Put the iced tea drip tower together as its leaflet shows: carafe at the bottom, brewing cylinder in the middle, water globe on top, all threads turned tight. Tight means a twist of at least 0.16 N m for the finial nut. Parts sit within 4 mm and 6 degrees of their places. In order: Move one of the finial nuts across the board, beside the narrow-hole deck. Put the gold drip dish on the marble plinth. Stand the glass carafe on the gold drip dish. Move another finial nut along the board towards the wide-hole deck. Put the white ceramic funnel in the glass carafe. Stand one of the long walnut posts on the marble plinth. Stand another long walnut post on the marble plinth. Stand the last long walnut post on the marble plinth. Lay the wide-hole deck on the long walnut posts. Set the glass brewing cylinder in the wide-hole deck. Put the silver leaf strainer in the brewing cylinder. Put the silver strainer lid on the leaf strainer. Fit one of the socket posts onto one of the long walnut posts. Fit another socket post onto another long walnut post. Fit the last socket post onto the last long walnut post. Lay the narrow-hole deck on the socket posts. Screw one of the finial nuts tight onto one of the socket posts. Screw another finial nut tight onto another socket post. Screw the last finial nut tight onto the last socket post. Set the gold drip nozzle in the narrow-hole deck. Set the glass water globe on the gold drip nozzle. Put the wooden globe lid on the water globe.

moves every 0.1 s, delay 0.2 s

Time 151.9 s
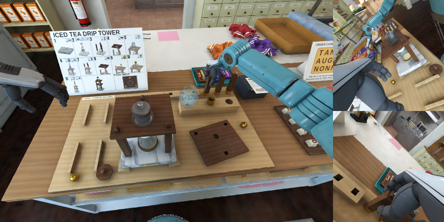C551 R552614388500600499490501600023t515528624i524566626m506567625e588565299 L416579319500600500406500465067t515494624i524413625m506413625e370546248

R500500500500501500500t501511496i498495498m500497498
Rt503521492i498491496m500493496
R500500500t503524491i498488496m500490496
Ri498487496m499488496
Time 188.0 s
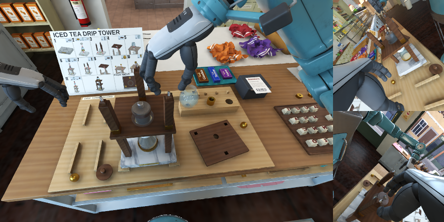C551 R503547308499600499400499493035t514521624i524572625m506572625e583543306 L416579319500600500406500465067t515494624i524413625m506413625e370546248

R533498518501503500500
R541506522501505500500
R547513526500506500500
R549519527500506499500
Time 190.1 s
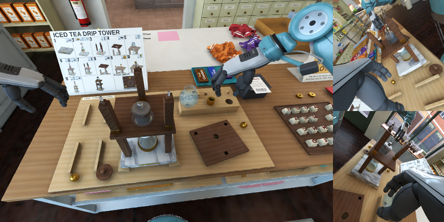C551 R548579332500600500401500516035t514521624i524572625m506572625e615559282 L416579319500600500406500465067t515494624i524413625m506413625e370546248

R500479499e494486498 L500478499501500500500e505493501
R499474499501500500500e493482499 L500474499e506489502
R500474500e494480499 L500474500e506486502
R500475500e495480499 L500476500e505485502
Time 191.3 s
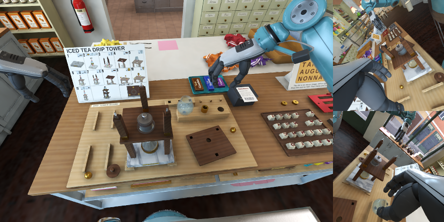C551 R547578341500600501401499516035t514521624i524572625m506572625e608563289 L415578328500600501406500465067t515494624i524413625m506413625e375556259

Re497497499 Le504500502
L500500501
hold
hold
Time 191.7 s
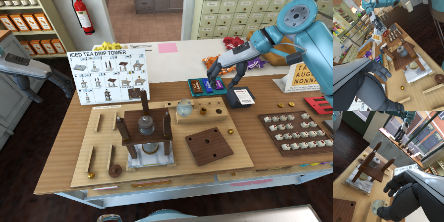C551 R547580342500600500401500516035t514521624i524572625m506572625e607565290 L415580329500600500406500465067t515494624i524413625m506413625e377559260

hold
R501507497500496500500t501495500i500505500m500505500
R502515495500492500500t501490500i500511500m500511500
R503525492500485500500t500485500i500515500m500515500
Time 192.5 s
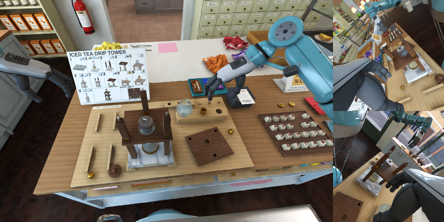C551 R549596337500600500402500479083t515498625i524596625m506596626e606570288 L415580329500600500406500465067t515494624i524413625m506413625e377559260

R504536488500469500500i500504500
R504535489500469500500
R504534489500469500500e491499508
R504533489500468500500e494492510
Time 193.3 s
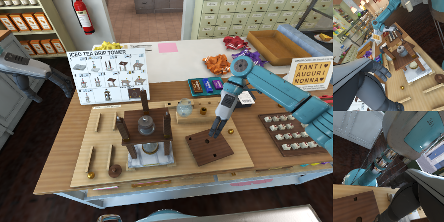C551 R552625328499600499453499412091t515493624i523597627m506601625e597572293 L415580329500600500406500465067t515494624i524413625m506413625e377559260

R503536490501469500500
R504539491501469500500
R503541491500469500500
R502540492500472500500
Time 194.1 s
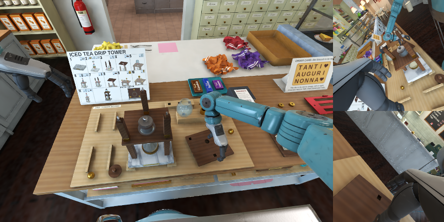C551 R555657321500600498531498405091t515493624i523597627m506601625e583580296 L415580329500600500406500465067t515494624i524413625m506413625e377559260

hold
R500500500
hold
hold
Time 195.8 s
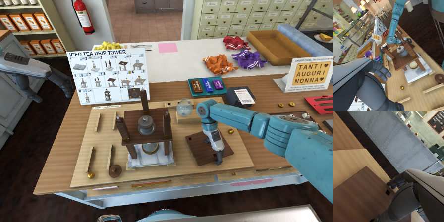C551 R555664321501600498532498405091t515493624i523597627m506601625e577583295 L415580329500600500406500465067t515494624i524413625m506413625e377559260

R500503500t500502501i501506499m500499500
R500500500t500507501i500503499m500497500
Rt500510502i501500500m500495500
Rt500510502i500497501
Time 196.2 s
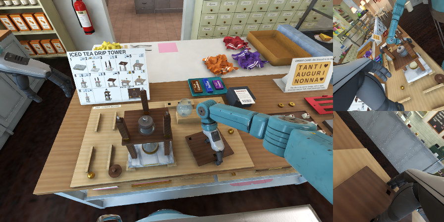C551 R555664321501600498532498405092t515494625i524600626m506600625e577583295 L415580329500600500406500465067t515494624i524413625m506413625e377559261

Ri500497501
Rt500507501m500497500
hold
hold
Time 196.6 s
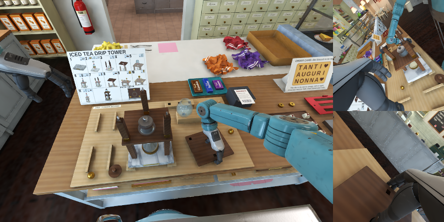C551 R554664322500600498532498405083t515499626i524598627m506596625e577583295 L415580329500600500406500465067t515494624i524413625m506413625e377559261

Rt501511501i500497500m500496500
Rt501517501i499494501m500493500
Rt501518501
Rt501518500i500495500m500492500
hold
Ri500495500
Rt500519500i500494501m500491500
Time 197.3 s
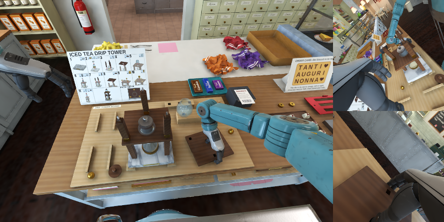C551 R554664322500600499532499405079t515501626i523595627m506595625e578583295 L415580329500600500406500465067t515494624i524413625m506413625e377559261

R501497499m500490500
R501491499499501500500
R500481500500505500500
R500472500500510500500
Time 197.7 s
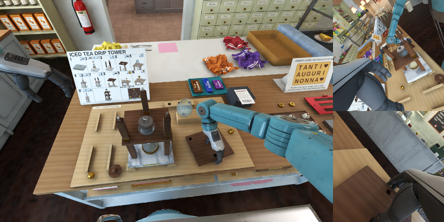C551 R555663321500600498532498405078t515502625i524595627m506595625e579582295 L415580329500600500406500465067t515494624i524413625m506413625e377559260

R500465500500515500500
R500461500500518500500
R500461500500520500500e524483500
R500462500499520500500e523480501
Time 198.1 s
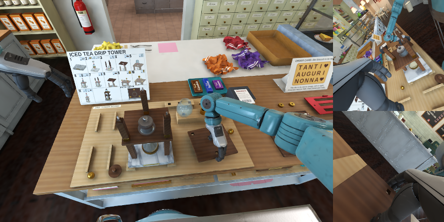C551 R555651321500600498515498401078t515502625i524595627m506595625e588578294 L415580329500600500406500465067t515494624i524413625m506413625e377559260

R500463500499520500500e521483498
R500464501500520500500e520487495
R500466500500520500500e520488494
R500467500500520501500
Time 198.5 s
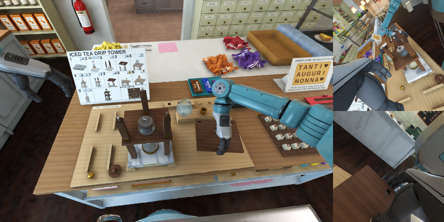C551 R555635321500600498485498401078t515502625i524595627m506595625e597571294 L415580329500600500406500465067t515494624i524413625m506413625e377559260

R500467500500521501500
R500468500499521500500
R499469500499520500500
R498470501500520500500
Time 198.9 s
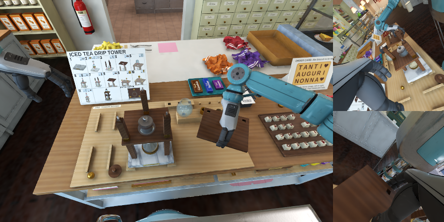C551 R554620321499600499456498410078t515502625i524595627m506595625e605566290 L415580329500600500406500465067t515494624i524413625m506413625e377559260

R497470501500520500500
R495471501500520500500
R493472502500520500500
R492473502500520500500
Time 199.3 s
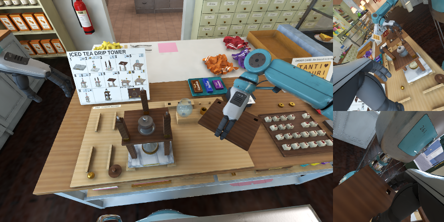C551 R553607321499600499431498427078t515502625i524595627m506595625e611562287 L415580329500600500406500465067t515494624i524413625m506413625e377559260

R490473502500520500500
R488474502500520501500
R487475503500520501500
R485476503500520500500
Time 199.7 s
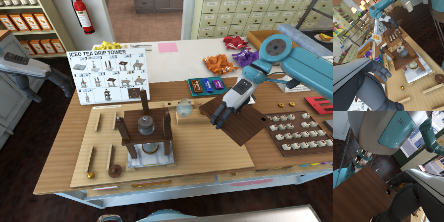C551 R549596322498600499413498451078t515502625i524595627m506595625e615558285 L415580329500600500406500465067t515494624i524413625m506413625e377559260

R483477504500520500500
R482478504500520500500
R481480504500520500500
R479482504500520500500
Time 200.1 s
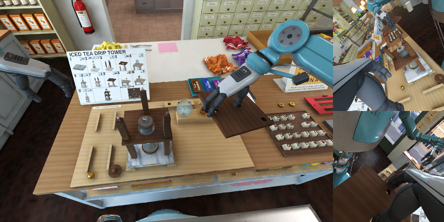C551 R543586324498600500402498479078t515502625i524595627m506595625e616555285 L415580329500600500406500465067t515494624i524413625m506413625e377559260

R478483505500520500500
R477484505500521500500
R476485505500521500500
R475485505500520500500
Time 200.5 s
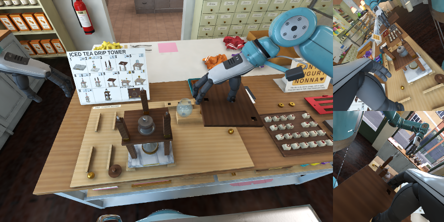C551 R534578326498600500400498509078t515502625i524595627m506595625e613553288 L415580329500600500406500465067t515494624i524413625m506413625e377559260

R474486505500520500500
R474487506500520500500
R474487506500520500500
R473487506500521500500
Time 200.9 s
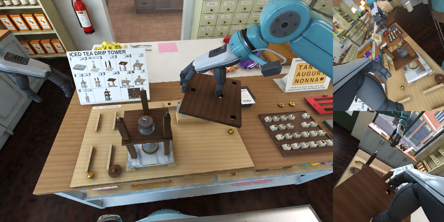C551 R522572329499600501409498542078t515502625i524595627m506595625e607550295 L415580329500600500406500465067t515494624i524413625m506413625e377559260

R472487506501521500500
R472488506501520500500
R472488506500520500500
R471488506500520500500
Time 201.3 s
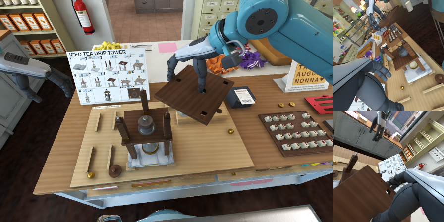C551 R511567331499600502424498565078t515502625i524595627m506595625e595546303 L415580329500600500406500465067t515494624i524413625m506413625e377559260

R469489506500520500500e463482515
R468492506500520500500e460480513
R470495506500518500500e462483510
R472499506500516500500
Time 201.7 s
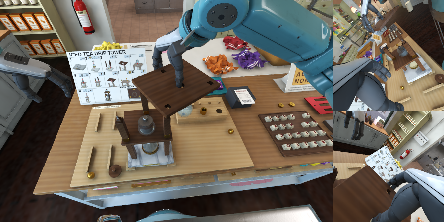C551 R499563334499600501446498584078t515502625i524595627m506595625e579539310 L415580329500600500406500465067t515494624i524413625m506413625e377559260

R476503506500514500500
R479508504501512500500
R483513503501511500500
R486518503500512501500
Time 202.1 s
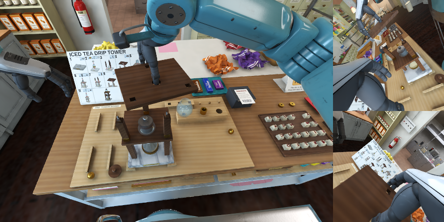C551 R487563337500600501467499594078t515502625i524595627m506595625e565536312 L415579329500600500406500465067t515494624i524413625m506413625e377559260

R490523502500512501500
R493526501500512500500
R497522500500509500500
R499515500500504500500
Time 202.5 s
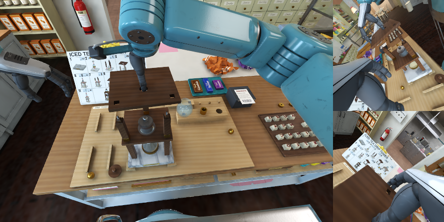C551 R482572338500600502484498599078t515502625i524595627m506595625e557541312 L415579329500600500406500465067t515494624i524413625m506413625e377559260

R500509500
hold
hold
R500499500
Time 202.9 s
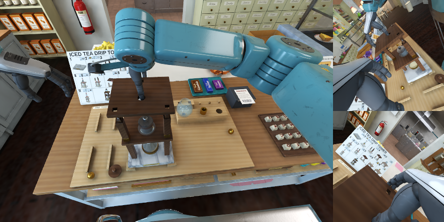C551 R481578338500600502490498600078t515502625i524595627m506595625e556543312 L415579329500600500406500465067t515494624i524413625m506413625e377559260

hold
R500500500500500499500
R500501500500500498500
R499502500500500498500
R499502500500500498500
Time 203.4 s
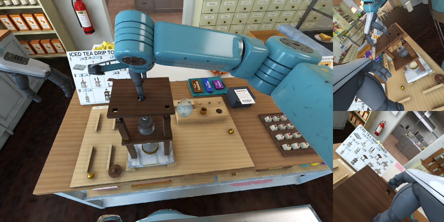C551 R481578338501600502490498599078t515502625i524595627m506595625e556543312 L415579329500600500406500465067t515494624i524413625m506413625e377559260

R499503500500500498500
R500504500
R500504500
R500504501
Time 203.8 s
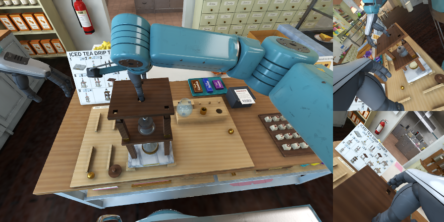C551 R481580338504600503490498599078t515502625i524595627m506595625e554544312 L415579329500600500406500465067t515494624i524413625m506413625e377559260

R500504500
R500503500
R500503500
R500503500e501498500
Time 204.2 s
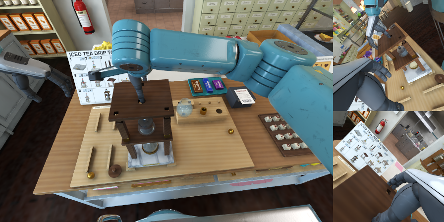C551 R481582338504600503490498599078t515502625i524595627m506595625e555545312 L415579329500600500406500465067t515494624i524413625m506413625e377559260

R500503500
R500503500
R500505499
R500505500
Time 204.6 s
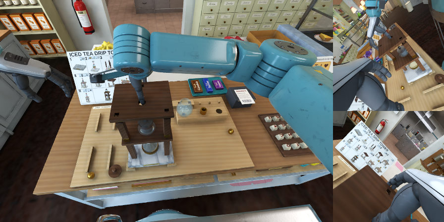C551 R481584338504600503490498599078t515502625i524595627m506595625e555545312 L415580329500600500406500465067t515494624i524413625m506413625e377559260

R500504500
R500504500i500492501m500490499
R500504500
R500505500
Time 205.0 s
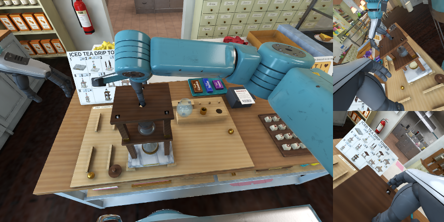C551 R481586338504600503490498599078t515502625i524595627m506595625e555546311 L415580329500600500406500465067t515494624i524413625m506413625e377559260

R500504500
R500503500
R500502500
R500503499
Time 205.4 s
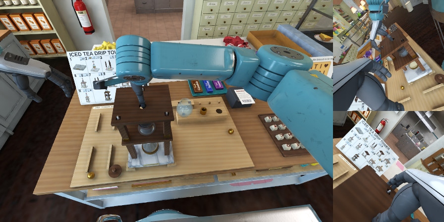C551 R481587338504600503490498599078t515501625i524595627m507595625e555547311 L415580329500600500406500465067t515494624i524413625m506413625e377559261

hold
R500499500
hold
R500500500
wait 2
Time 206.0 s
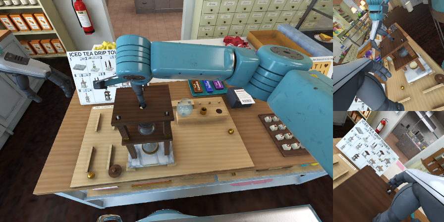C551 R481587338504600502490498599078t515501625i524595626m507595625e555547311 L415580329500600500406500465067t515494624i524413625m506413625e377559260

hold
Rt500517500i500494500
Rt500508500i500497500m500496500
Rt500499500i500501500m500501500
hold
Rt500499500i500500501m500502500
Rt500498501i500500501m500502500
Ri500502500
hold
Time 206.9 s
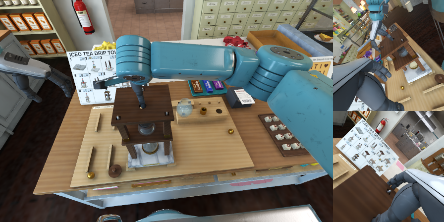C551 R481587338504600502490498599085t515498625i524598627m507598625e555547311 L415580329500600500406500465067t515494624i524413625m506413625e377559260

hold
hold
R500498499t500497499i499505498m500498500
R500496499t500502500i499502499m500496500
R500494500t500507501i500499500m500493500
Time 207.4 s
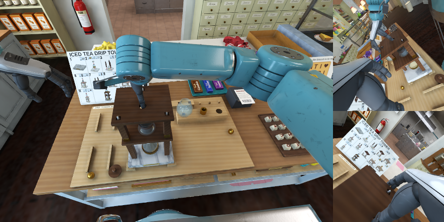C551 R481587338504600502490498599086t515497626i524599627m507598625e555547311 L415580329500600500406500465067t515494624i524413625m506413625e377559260

R500493500t500497499i501502499m500504500
R500492500i500500499m500506500
Rt500494498i500506497
R500498500t500497499i500506497m500502500
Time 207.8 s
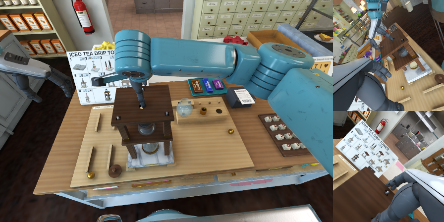C551 R481584338504600502490498599086t515496625i524595627m507599625e555546312 L415580329500600500406500465067t515494624i524413625m506413625e377559260

Ri501505498
Ri501505498m500499500
Ri501504498 Lt500498500i500501500m500501500
R501495500500498500500i500505498 L501505497t500493500i500507500m500507500
R503487500500495500500 L501513493t500488500i500511500m500511500
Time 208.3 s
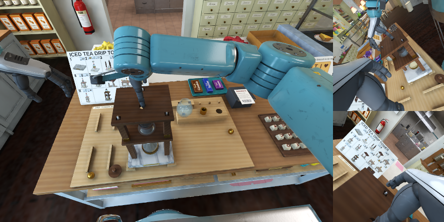C551 R481584338504600502490498599090t515493624i524596627m507600625e555545312 L415580329500600500406500465065t515493624i524413625m506414625e377559260

R507482500500491500500 L502524486t501495500i500502500m500502500
R513480500500488500500 L503536480t500501500i500501500m500501500
R521481501500484501500 L504546474500500499500t500498500i500503500m500503500
R528483501499480501500 L505552471t500496500i500503500m500503500
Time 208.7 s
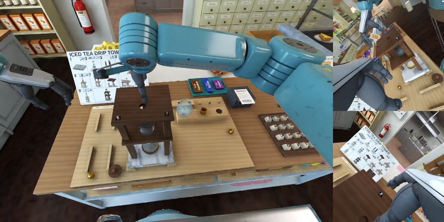C551 R484577338503600503478498598090t515493624i523596627m507600625e560543312 L416590324500600500406500465052t515487624i524419625m506419625e374562253

R534487501499476500500 L505555469501500499500t501500500i500501500m500501500
R539490501499473500500 L505555469501500499500t501500500i500501500m500501500
R541494501499471501500e556502483 L505556469500500499500t500492499i500505499m500504499
R540496502499471501500 L505557470500500499500t499497500i500502500m500502500
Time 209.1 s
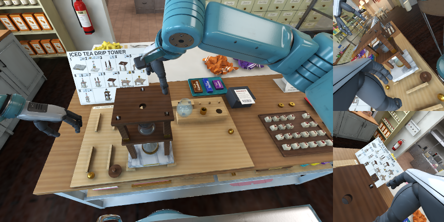C551 R500571338501600503442498581090t515493624i523596627m507600625e581542309 L418616309501600501406502465047t516485624i524423625m506423625e371565238

R540498502498471500500 L505557473t500494500i500503500m500503500
R540501502498472500500 L503557475t500502500i500499500m500499500
R538504502499473500500 L503554480500500499500t500502500i500499500m500499500e506515491
R535507502499475500500 L503548486
